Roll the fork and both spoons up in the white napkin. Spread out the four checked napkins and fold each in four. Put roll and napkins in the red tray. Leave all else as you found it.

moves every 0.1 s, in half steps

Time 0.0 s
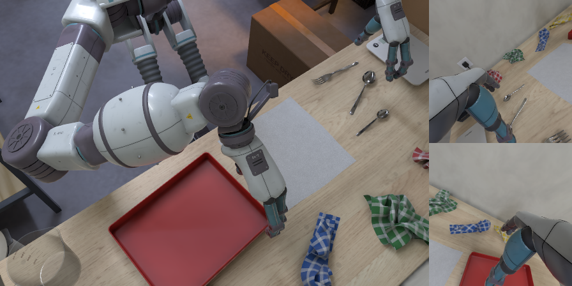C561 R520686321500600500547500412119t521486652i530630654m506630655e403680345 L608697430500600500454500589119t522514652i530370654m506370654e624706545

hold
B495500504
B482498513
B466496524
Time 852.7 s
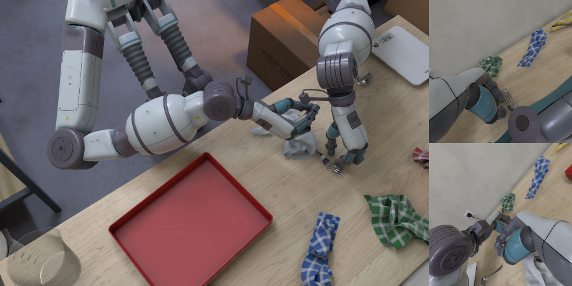C561 R561708392585516551544534417000t519555649i532563654m505562653e398734375 L581732371496600495442501581011t521458653i529426654m506426654e604703503

Rt501498500i499500500m500501500e481432470 Li501498500
Rt500493501i499504501m500503501e483430472
Ri500503501m500502501e486430475
Re488430477 Li500499501
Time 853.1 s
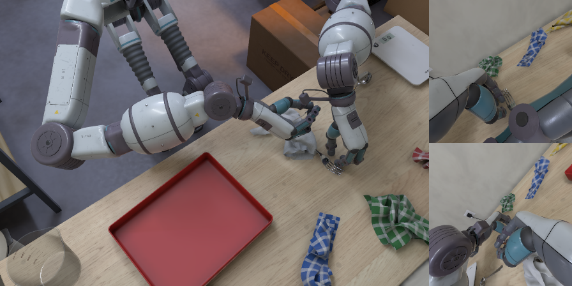C561 R561708392585515551544534417000t519550650i532566655m505564654e394720370 L581732371496600496442501581012t521458653i530426654m506426654e604703503

R500502500t501506499i499495498m501497499e492432479
Rt503519494i499486495m501493497e494434481
Rt504529488i498480491m501490495e496436484
Rt500489503i499503501m500503501e497446488
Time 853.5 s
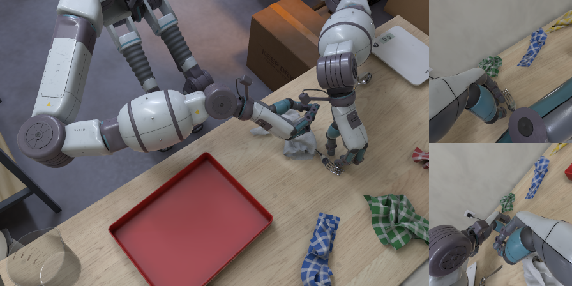C561 R561708392585515551544534417000t520559648i536557652m505562653e393707366 L581732371496600495442501581011t521458653i530426655m506426654e605703503

Rt500489504
Rt500489504i496508503
Rt500494503m500501501
Rt500499501i500501501
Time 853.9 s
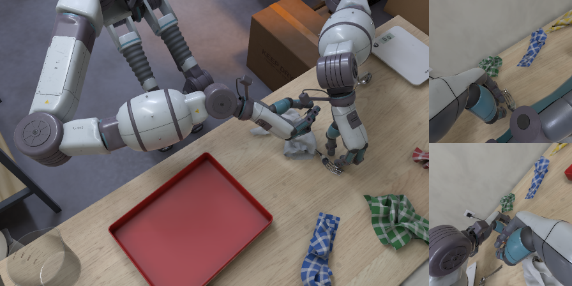C561 R561708392585516551544534417000t520547652i532566655m505565655e392704365 L581732371496600495442501581011t521458653i530426655m506426654e605703503

Rt501501500i499499500
Rt501503500
hold
hold
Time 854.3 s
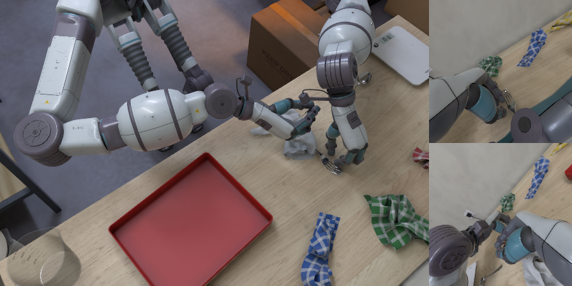C561 R561708392585516551544534417000t520549653i531566655m505565655e393703365 L581732371496600495442501581011t521458653i530426655m506426654e605703503

Ri499497499m501499499
Rt502513495i499489495m501494497
Rt504525489i498481491m501491495 Li499498501
Rt504528487i499481491m501491495
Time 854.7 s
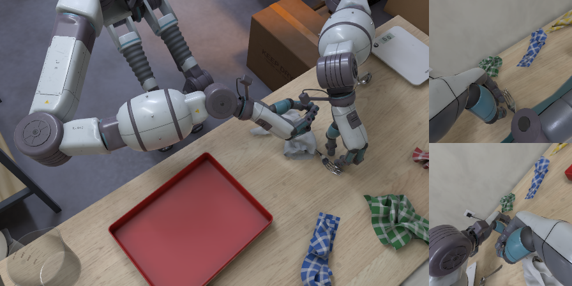C561 R561708392585516551544534417000t519552651i527563654m506561653e393703365 L581732371496600495442501581011t521458653i530426655m506426654e605703503

Rt504519492i500486494m500495498
Rt504511495i505490496m500498499
Rt503504498i505495499m499500500
Rt501496500i501501500m500503501 Li501498500
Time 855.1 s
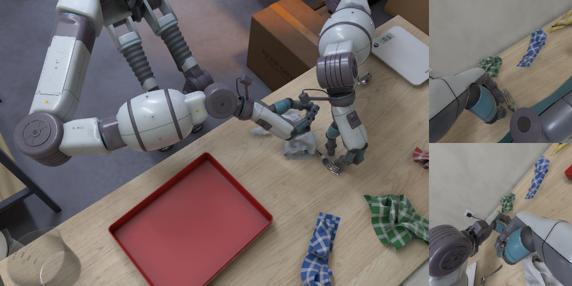C561 R561708392585516551544534417000t520552651i531563654m505561653e393703365 L581732371496600495442501581012t521458653i529426655m506426654e605703503

Rt500496500
hold
Rt501503499i500498499m500499499
Rt503516495i499489496m501494498
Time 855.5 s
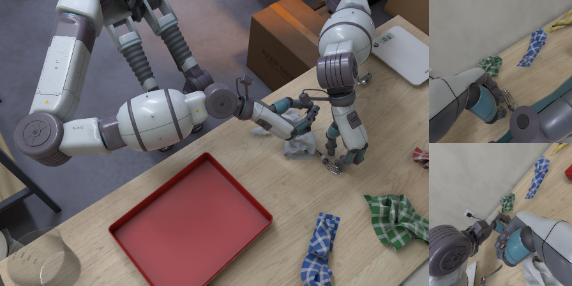C561 R561708392585516551544534417000t520548651i531564654m505564654e393703365 L581732371496600495442501581012t521458653i530425654m506426654e605703503

Rt504527489i499482492m501491496 Li500499501
Rt504525489m501492496
Rt502515493i495491495m500495497
Rt501504498i495500500m500498499 Li500499500
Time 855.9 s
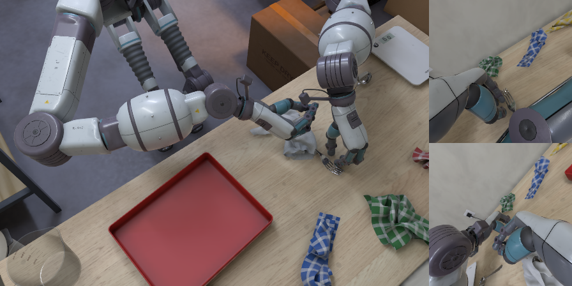C561 R561708392585516551544534417000t520558648i534558652m505562653e393703365 L581732371496600495442501581012t521458653i530426655m506426654e605703503

Rt500497501i496504502m500499500
Rt500490503i499505502m500502501
Ri500504502m500502501
hold
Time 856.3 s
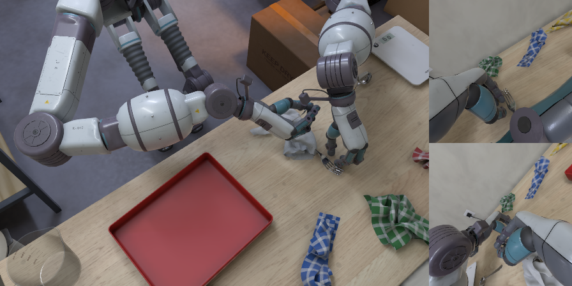C561 R561708392585516551544534417000t519550650i532565655m505564654e393703365 L581732371496600495442501581012t521458653i530426655m506426654e605703503

hold
Rt501509497i499493497m500497499
Rt503522491i498485492m501493496
Rt504528487i498481490m501490494
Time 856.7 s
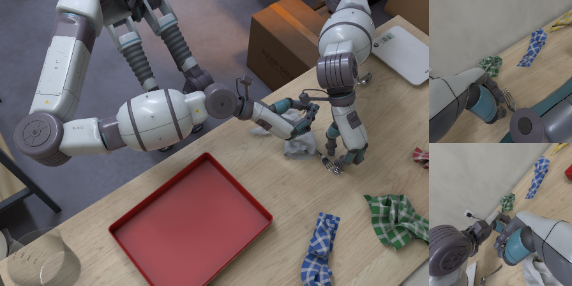C561 R561708392585516551544534417000t519554649i532561653m505562653e393703365 L581732371496600495442501581012t521458653i530426655m506426654e605703503

Rt503519492i498487494m501493497
Rt503511496i502491497m500496499
Rt504504498i505495498m500499499
Rt501496501i499502501m500501500
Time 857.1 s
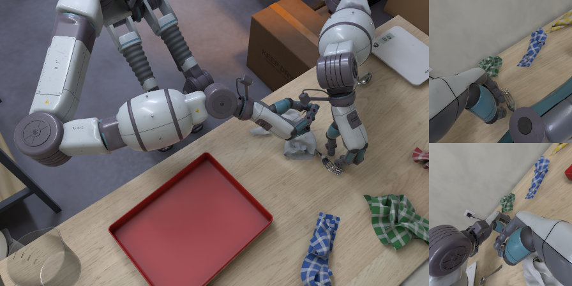C561 R561708392585516551544534417000t519554649i533561653m505562654e393703365 L581732371496600495442501581011t521458653i530426655m506426654e605703503

Rt500492502i499505502m500502501 Li499499500
Rm500502501
hold
Rt502509497i499493497m501497498
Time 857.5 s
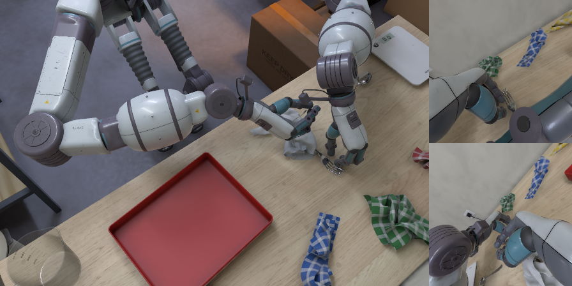C561 R561708392585516551544534417000t519547651i532566655m505565655e393703365 L581732371496600495442501581011t521458653i529426654m506426654e605703503

Rt504523492i498484493m501492496 Li500499501
Rt505529488i498481491m501490495
Rt503519492i498487494m501494497 Li501499501
Rt502508497i495496498m501497499
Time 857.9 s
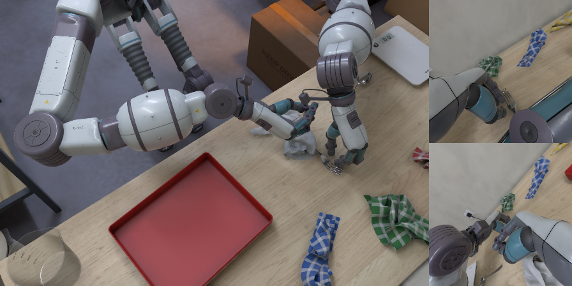C561 R561708392585516551544534417000t521561647i535556652m505562653e393703365 L581732371496600495442501581011t521458653i530426655m506426654e605703503

Rt500497501i496503501m501499500
Rt499491503i497505503m500501501
Rt499487504i500505503m500502501
Rt499487503i501505502
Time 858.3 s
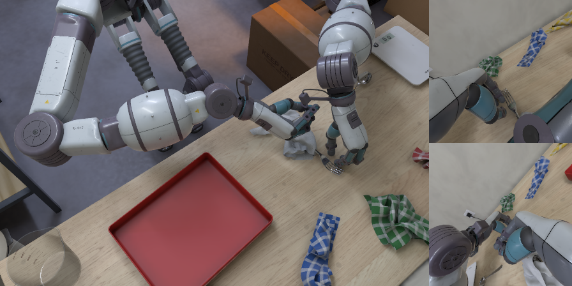C561 R561708392585516551544534417000t519559647i532561655m505562654e393703365 L581732371496600495442501581011t521458653i530426655m506426654e605703503

Rm500503501 Li500498500
Rt499488502
R500502500500496500500t498488503i502510503m499505502
R496504498500490500500t498484503i503513503m499510502
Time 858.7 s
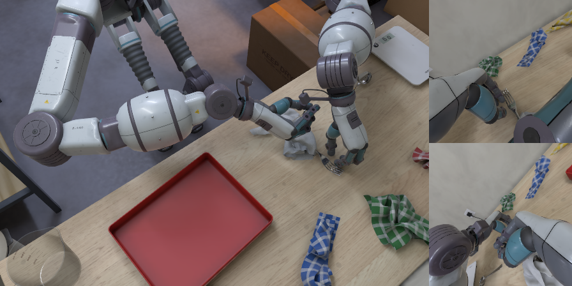C561 R561708392584516552545534417000t518552648i533563655m505564655e392703365 L581732371496600495442501581012t521458653i530426654m506426654e605703503

R492504495500482498500t498484503i503513502m499512502
R488506495500476498500t500488501i501513501m500512500
R488506495500476498500t502494501i500511500
R490506495500480498500t502498501i499507499m501503499
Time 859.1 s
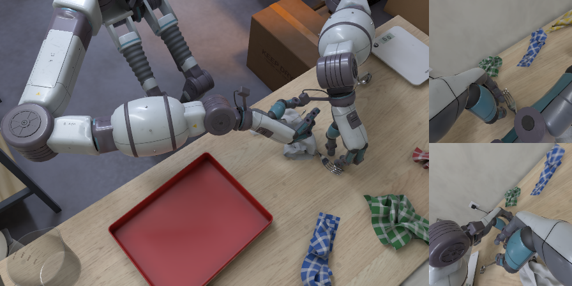C561 R559709392576514564557533425020t517536651i534576658m504578655e389693364 L581732371496600495442501581012t521458653i530426654m506426654e605703503

R495504493500486498500t502501501i498507499
R497500494i498502499
Rt502502501i498500499
hold
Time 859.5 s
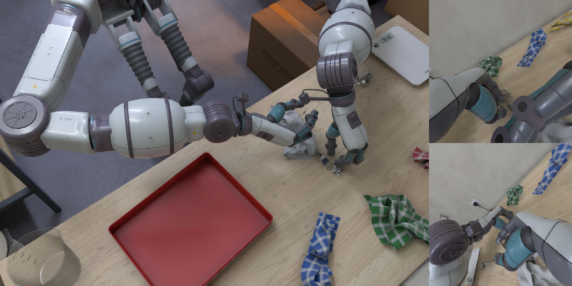C561 R558709391572513568562533428021t520537652i532579656m505578655e389685363 L581732371496600495442501581012t521458653i530426654m506426654e605703503

Ri499499499
Rm501499500
hold
R500500502t501501501i499499500
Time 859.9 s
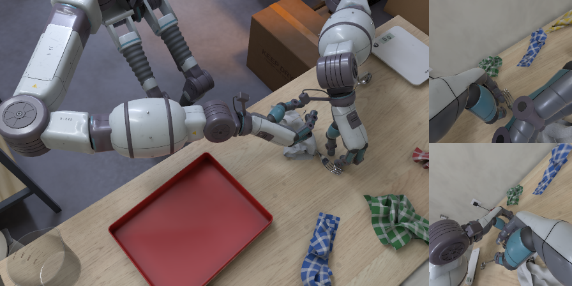C561 R558709391572514568562533428020t520538652i531578655m506577655e389685363 L581732371496600495442501581012t521458653i530426654m506426654e605703503

hold
hold
Li499499501
hold
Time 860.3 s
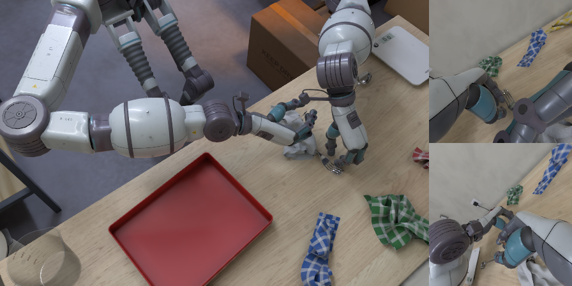C561 R558709392572514568562533428018t521539653i530577655m506577655e389685363 L581732371496600495442501581012t521458653i530426655m506426654e605703503

hold
R495500493e496478500 Li500499500
R489498487e490472501
R485496485
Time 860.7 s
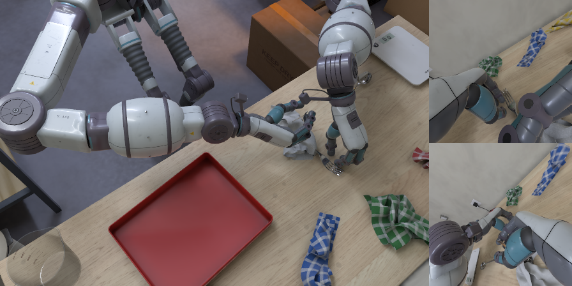C561 R556708390572514568562533428018t521539653i530577655m506577655e388682363 L581732371496600495442501581011t521458653i529426655m506426654e605703503

R487498487
R493500493
R498502498 Li501499500
hold
